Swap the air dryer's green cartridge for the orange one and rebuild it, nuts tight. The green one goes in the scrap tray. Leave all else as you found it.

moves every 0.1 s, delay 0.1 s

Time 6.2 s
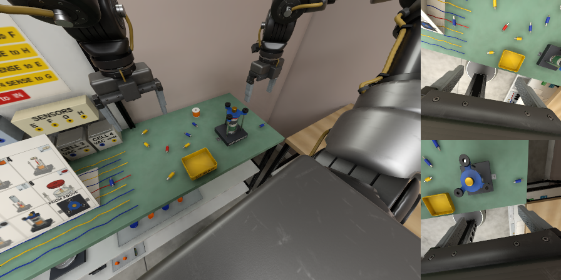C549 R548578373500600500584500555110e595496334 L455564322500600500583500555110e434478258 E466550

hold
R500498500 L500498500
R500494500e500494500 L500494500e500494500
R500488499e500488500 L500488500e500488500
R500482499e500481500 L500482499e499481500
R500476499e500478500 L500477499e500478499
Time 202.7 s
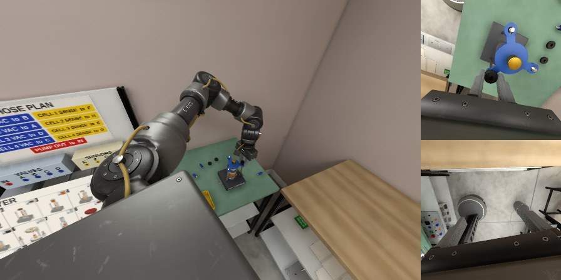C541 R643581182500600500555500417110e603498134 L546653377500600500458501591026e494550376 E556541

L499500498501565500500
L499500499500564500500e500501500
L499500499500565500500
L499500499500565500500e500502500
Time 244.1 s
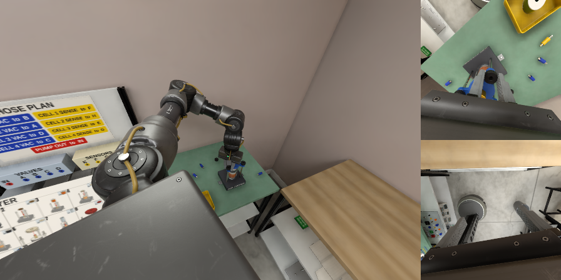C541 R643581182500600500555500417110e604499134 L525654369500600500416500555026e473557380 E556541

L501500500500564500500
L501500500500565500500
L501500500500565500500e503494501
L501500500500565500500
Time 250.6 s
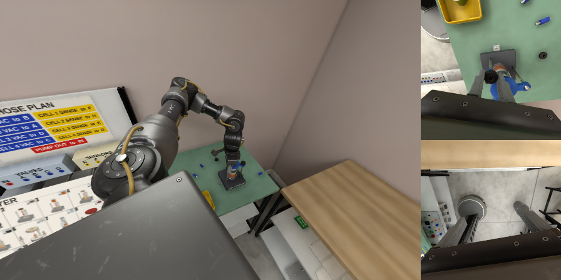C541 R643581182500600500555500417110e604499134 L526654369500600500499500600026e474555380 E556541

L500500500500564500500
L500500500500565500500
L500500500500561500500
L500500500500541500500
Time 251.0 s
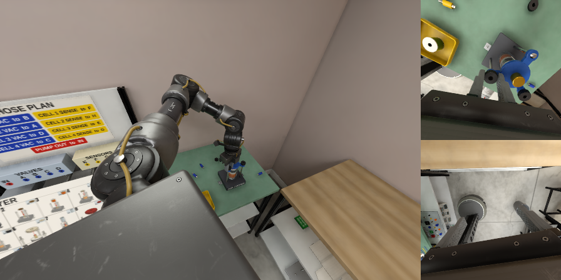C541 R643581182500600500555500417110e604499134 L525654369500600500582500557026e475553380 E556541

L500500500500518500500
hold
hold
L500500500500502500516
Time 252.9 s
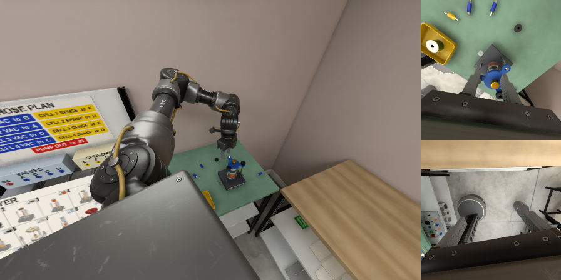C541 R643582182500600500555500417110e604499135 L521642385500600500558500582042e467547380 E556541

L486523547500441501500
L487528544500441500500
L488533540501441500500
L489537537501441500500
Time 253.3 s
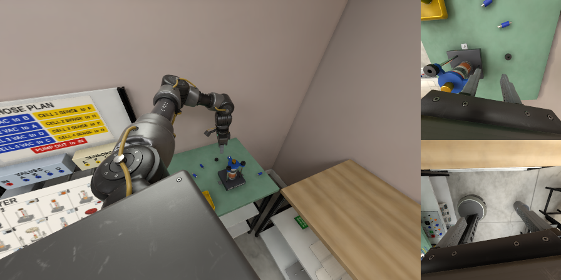C541 R643582182500600500555500417110e604499134 L516651403500600499481501598042e466553380 E556541

L491542532501442501500
L493547527501441500500
L495551520501443500500
L496552514501447500500
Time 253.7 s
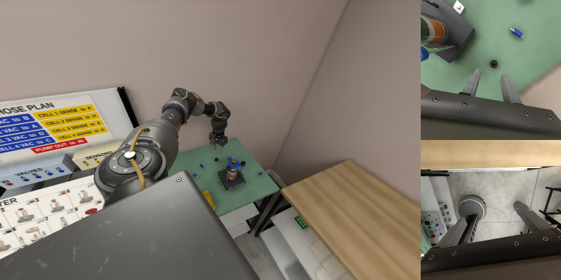C541 R643581182500600500555500417110e604499134 L512668415500600499417500556042e473565380 E556541

L498546507501464500500
L500537502501482500500
L500522500
hold
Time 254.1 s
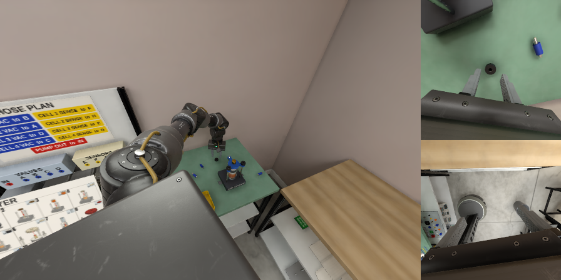C541 R643582182500600500555500417110e604499134 L512684417500600500401500516042e481579376 E556541

hold
L500500500
hold
hold
L501509500
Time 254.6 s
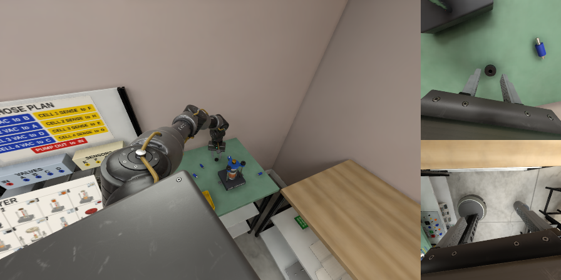C541 R643582182500600500555500417110e604499134 L512685418500600500401500516042e482581376 E556541

L500517500
L500519500
L500515500
L500509500
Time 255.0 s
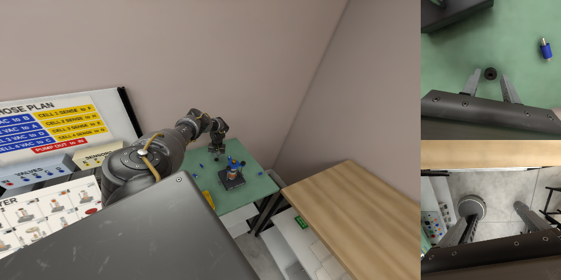C541 R643582182500600500555500417110e604499134 L512689418500600500401500516042e485585374 E556541

hold
hold
L500499500500500500460
L500500500500500500460
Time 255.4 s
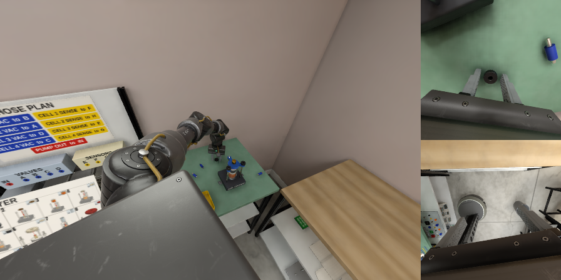C541 R643582182500600500555500417110e604499134 L512693417500600500401500516042e486587373 E556541

L501500500500500500460
L500500500500500500463
hold
hold
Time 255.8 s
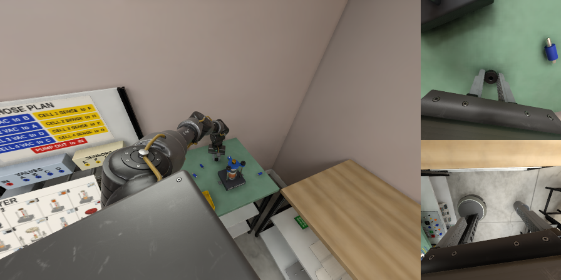C541 R643582182500600500555500417110e604499134 L512693418500600500401500516027e486587373 E556541

L500500500
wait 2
L500486500500495500500
L500472500500488500500
L500460499500471500500
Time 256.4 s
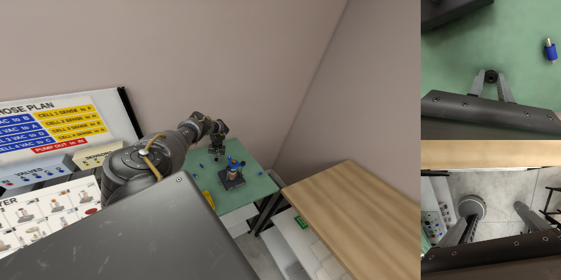C541 R643582182500600500555500417110e604499134 L512691417500600500401500514026e485586373 E556541

L501458496500454500500e477474512
L503457495499444500500
L504457493499441500500
L506458491499441500500
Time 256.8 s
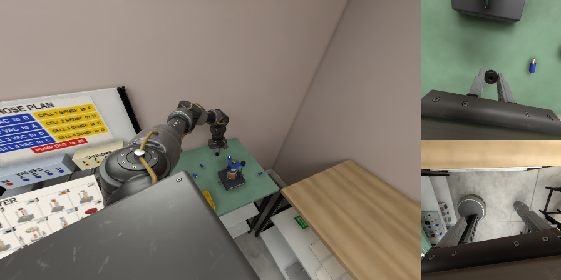C541 R643581182500600500555500417110e604499134 L513675417500600500408500462026e476576378 E556541

L507459489500441500500
L509460486499441500500e491483504
L510462483499441500500e494476504
L514465479499441500500e499470504
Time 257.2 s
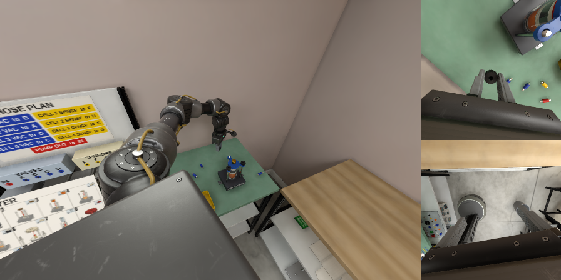C541 R643581182500600500555500417110e604499134 L515659413500600501462501407026e469570379 E556541

L516469475499441500500e502469504
L518475471499441500500e505470503
Re500500499 L520481467499441500500e510473501
L521493466499444500500e512486501
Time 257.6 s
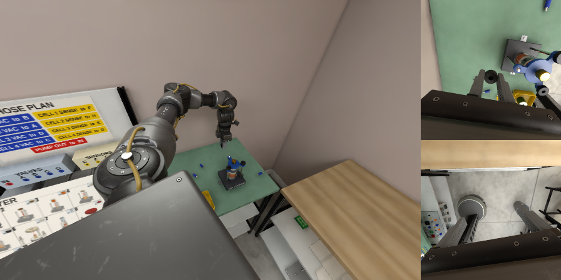C541 R643581182500600500555500417110e604499134 L521647404500600501540500408026e468558380 E556541

L520503468499450500500e513499500
L514514478499467500500
L507520488500484500500
L502515497500495500500
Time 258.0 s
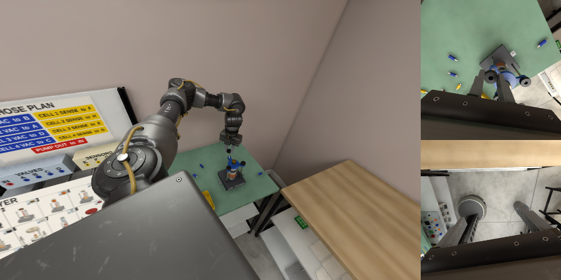C541 R643582182500600500555500417110e604499135 L528647392500600500587500451026e473556381 E556541

L500507499
hold
hold
hold
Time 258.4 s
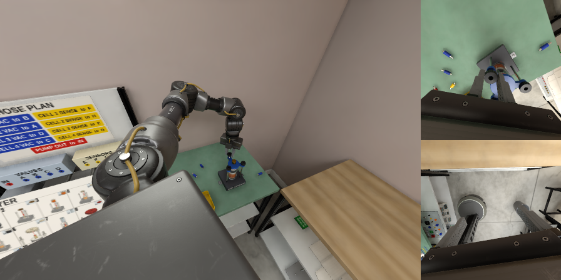C541 R643582182500600500555500417110e604499134 L529651391500600500589500454026e474558380 E556541

L500503500
L500506501
L500508501
L500507500500504500500
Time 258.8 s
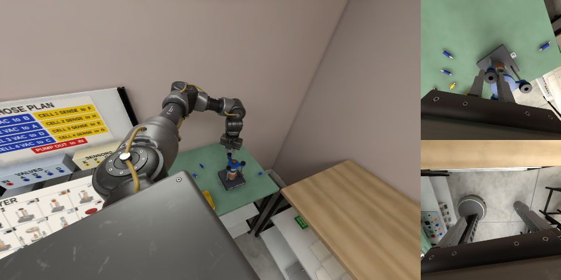C541 R643582182500600500555500417110e604499134 L529652391500600500589500454026e474559380 E556541

L500504500500524500500
L500503500500547500500
L500503500500561500500e502494500
L500503500500565500500
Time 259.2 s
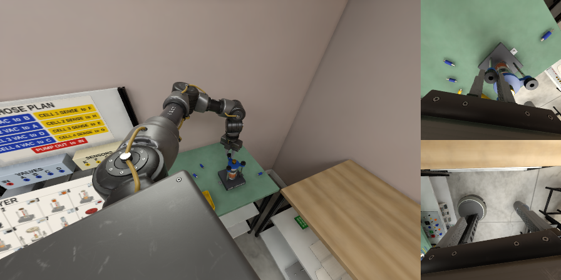C540 R643582182500600500555500417110e604499135 L529653391500600500572500431026e475559380 E556541

L500503500500565500500
L500503500500566500500e504492501
L501503500500566500500
L501503500500566500500
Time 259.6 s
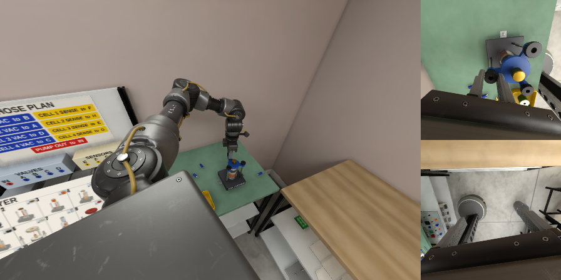C541 R643581182500600500555500417110e604499135 L529653391500600500494500400026e476556380 E556541

L501503499500566500500e503492501
L500503499500566500500
L500503499500566500500
L500502499500566500500e500500500
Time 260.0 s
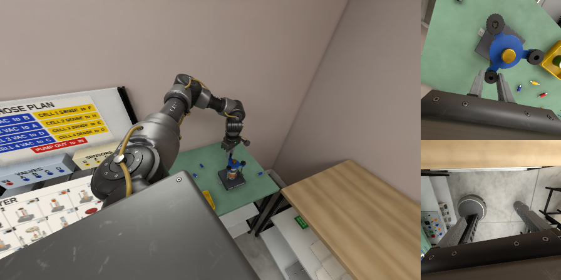C541 R643581182500600500555500417110e604499134 L529653391500600500420500441026e478552380 E556541

L500502499500565500500
L500502499500565500500e500501500
L500501499500566500500
L500501499500566500500e499503500
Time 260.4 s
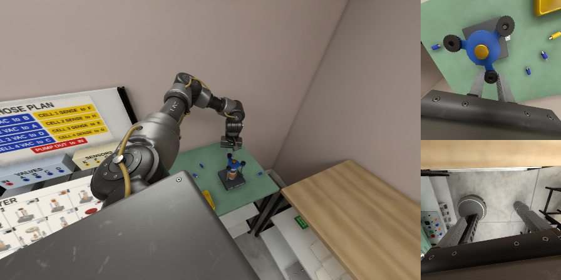C541 R643581182500600500555500417110e604499134 L529653391500600500403500523026e478552380 E556541

L500500499500566500500
L500500499500565500500
L500500499500565500500e501499500
L500499499500565500500
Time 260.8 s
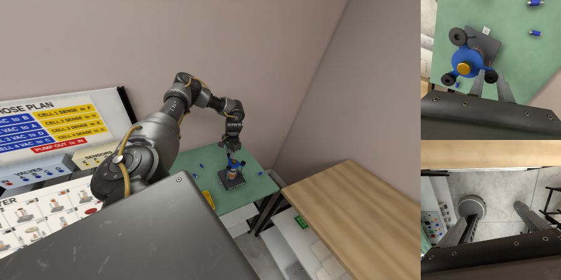C541 R643581182500600500555500417110e604499134 L529653391500600500456500590026e478551380 E556541

L500499499500565500500e500501500
L500498500500565500500
L500498500500565500500e499504500
L500497500500561500500
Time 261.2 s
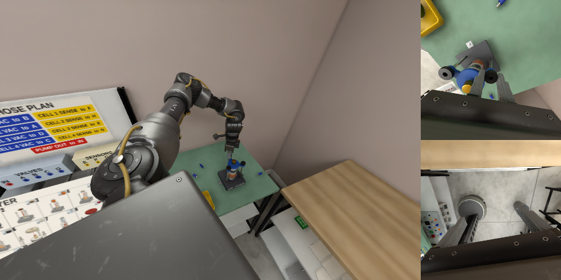C541 R643582182500600500555500417110e604499134 L529653391500600500541500591026e478551380 E556541

L500497500500541500500
hold
hold
hold
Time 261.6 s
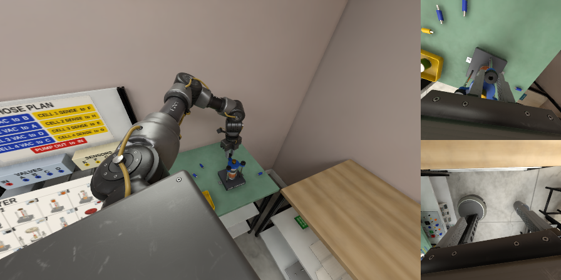C541 R643581182500600500555500417110e604499134 L529653391500600499584500554026e478552380 E556541

L500497500501500500510
hold
L500498499500500500500
hold
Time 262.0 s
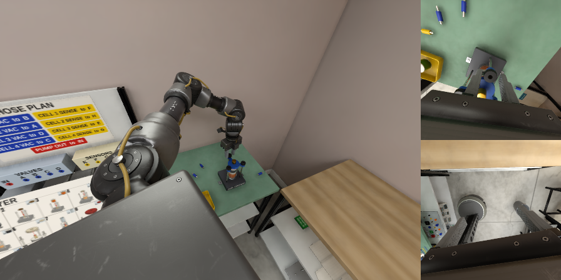C541 R643581182500600500555500417110e604499134 L529652391500600500584500554036e478551380 E556541

L499501500500496500500
L500501500500476500500
L499501500500453500500
L499500500500439500500
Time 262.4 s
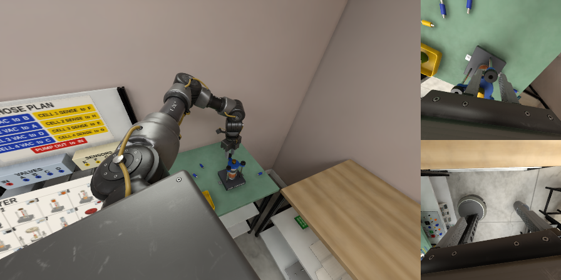C541 R643581182500600500555500417110e604499134 L529653391500600500572500569036e477552380 E556541

L499500500500436500500
L500500500500436500500
L500501500500435500500e499506501
L501500500500435500500
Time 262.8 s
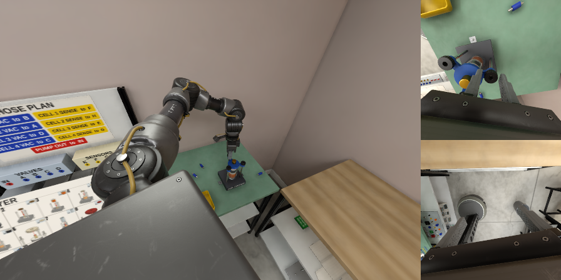C541 R643581182500600500555500417110e604499134 L529653391500600500495500600036e476556380 E556541

L500500500500435500500
L500500500500436500500
L500501500500435500500
L500500500500435500500
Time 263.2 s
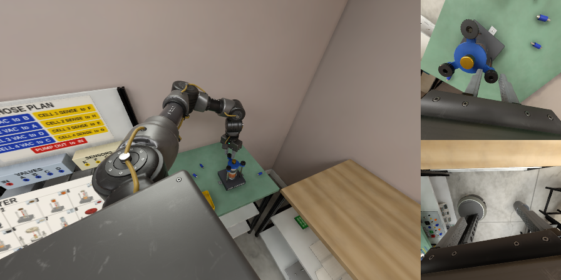C541 R643581182500600500555500417110e604499134 L529653391500600500420500560036e475558380 E556541

L500500500500435500500e499505500
L500500500500436500500
L500500500500437500500
L499500499500436500500
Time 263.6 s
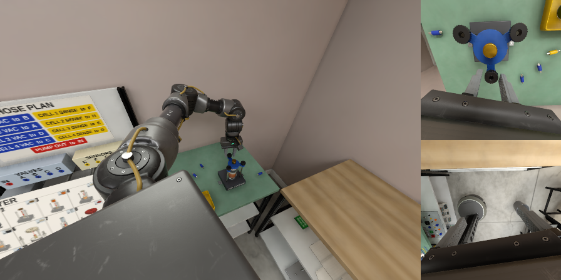C541 R643581182500600500555500417110e604499134 L529653391500600500402500478036e474561380 E556541

L499501499500435500500e500505500
L500501500500436500500e501498500
L500501500500436500500
L501500500500435500500
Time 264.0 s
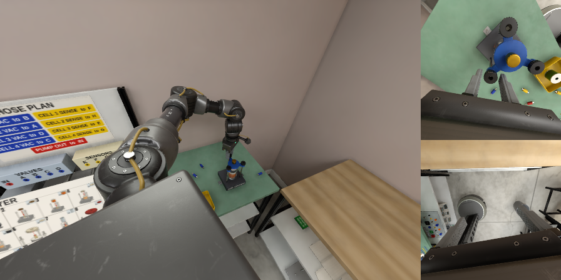C541 R643581182500600500555500417110e604499134 L529653391500600500454500411036e474562380 E556541

L500500500499435500500e501499500
L499500500499436500500
L500499500500435500500
L500501499500435500500e500500500
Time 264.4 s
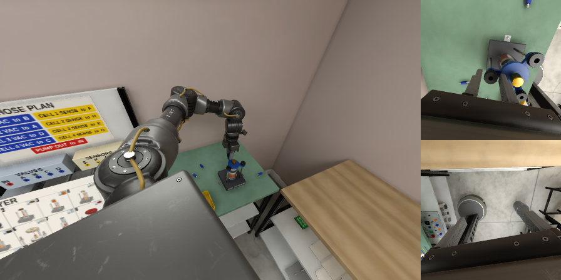C541 R643582182500600500555500417110e604499134 L529654391500600500538500407036e474563380 E556541

L500500500500439500464
L500500500500460500500
L500500500500482500500e500498500
hold
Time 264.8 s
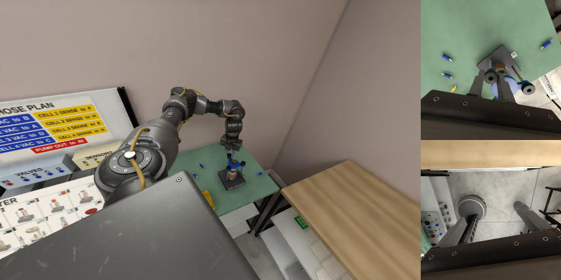C541 R643582182500600500555500417110e604499134 L529653391500600500588500452027e473563380 E556541

L500500499500504500500
L500500499500525500500
L500500499500547500500
L500500499500562500500
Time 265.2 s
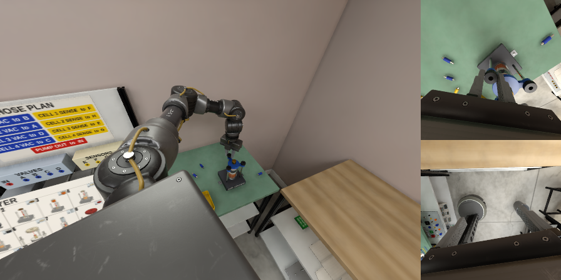C541 R643582182500600500555500417110e604499134 L529653391500600500577500437027e474562380 E556541

L500500499500564500500e504493501
L500500499500564500500
L500500499500564500500
L500500500500565500500
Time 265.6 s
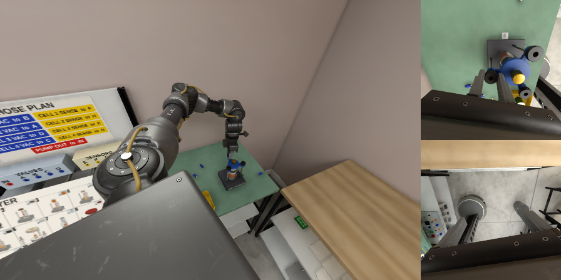C541 R643582182500600500555500417110e604499134 L529654391500600500502500400027e475560380 E556541

L500500500500564500500e504492501
L500500500500565500500
L500500500500565500500
L500500500500565500500
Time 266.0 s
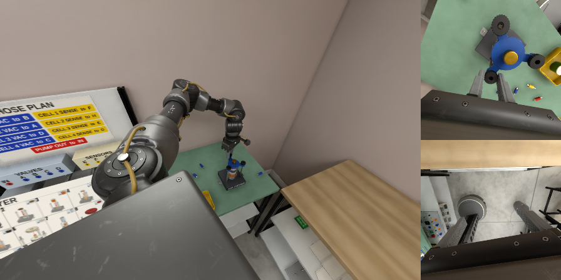C541 R643581182500600500555500417110e604499134 L529653391500600500433500426027e476557380 E556541

L500500500500565500500e504490501
L500500500500564500500
L500500500500565500500
L500500500500565500500
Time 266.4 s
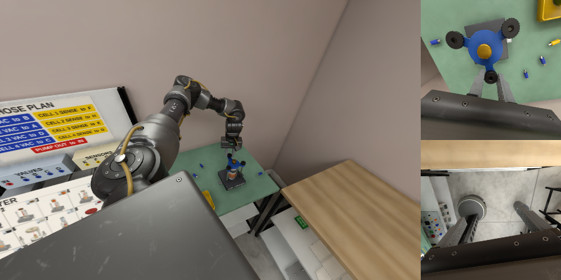C541 R643581182500600500555500417110e604499134 L529653391500600500401500514027e477554380 E556541

L500500500500565500500
L500500500500564500500
L500500500500564500500e499500501
L501500500500564500500
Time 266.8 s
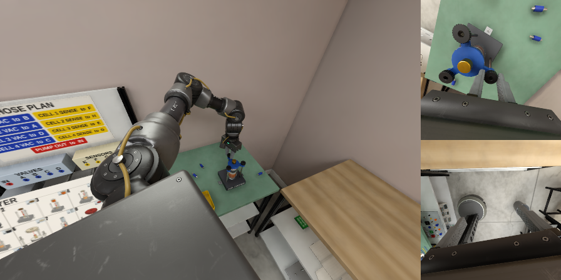C541 R643581182500600500555500417110e604499134 L529653391500600500447500585027e478551380 E556541

L501500500500565500500
L501500500500564500500e499501501
L501500500500564500500
L500500499500565500500e498504500
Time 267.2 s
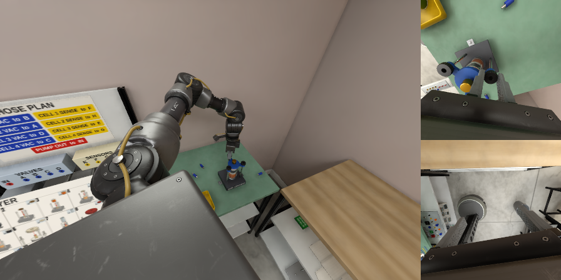C541 R643581182500600500555500417110e604499134 L529653391500600500530500595027e478551380 E556541

L500500499500562500510
L500500499500540500500
L500500499500518500500
hold
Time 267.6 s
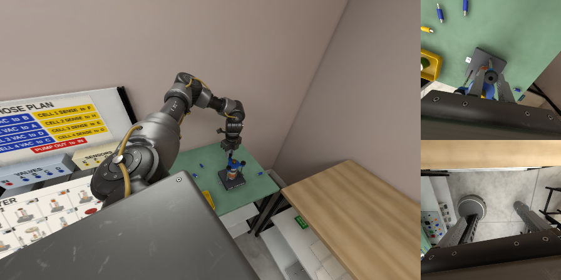C541 R643581182500600500555500417110e604499134 L529653391500600500583500555027e478551380 E556541

hold
hold
L500500500
hold
hold
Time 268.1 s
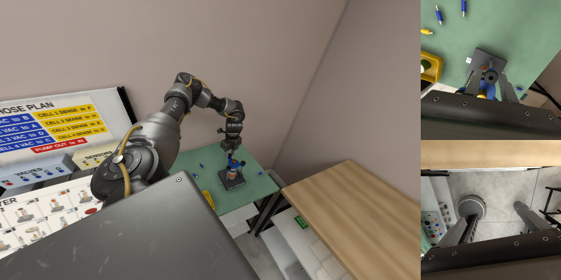C541 R643581182500600500555500417110e604499134 L529653391500600500584500554037e478551380 E556541

L500500500500476500500
L500500500500451500500
L500500500500436500500
L499500500500435500500
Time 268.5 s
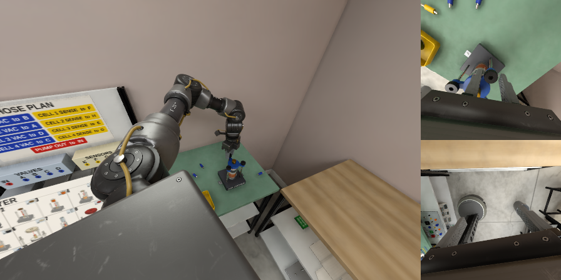C541 R643581182500600500555500417110e604499134 L529653391500600500556500583037e477553380 E556541

L499500500500436500500
L500500500500436500500
L500500500500436500500e499506501
L500500500500435500500
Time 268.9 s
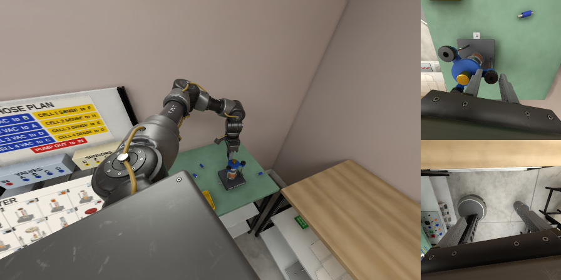C541 R643581182500600500555500417110e604499134 L529653391500600500473500596037e476557380 E556541

L500500500500435500500
L500500500500435500500
L500500500500436500500
L500500500500435500500e499505500
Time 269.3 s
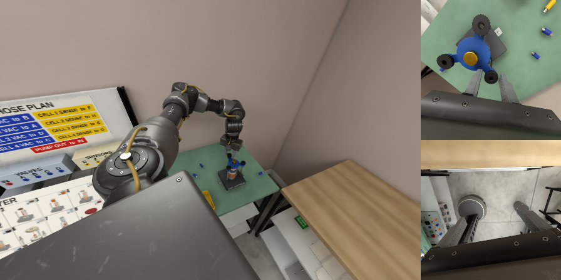C541 R643581182500600500555500417110e604499134 L529653391500600500409500542037e475559380 E556541

L499500500500436501500
L500499500500436500500
L500500500500435500500
L500500500500435500500
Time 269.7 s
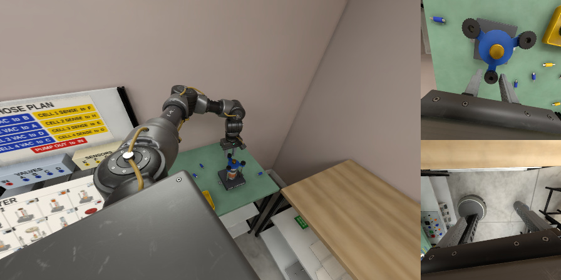C541 R643581182500600500555500417110e604499134 L529653391500600500409500458037e474562380 E556541

L500500500500436500500e501499500
L500500500500436500500
L500500499500435500500e500498500
L500500499500435500500e503498501
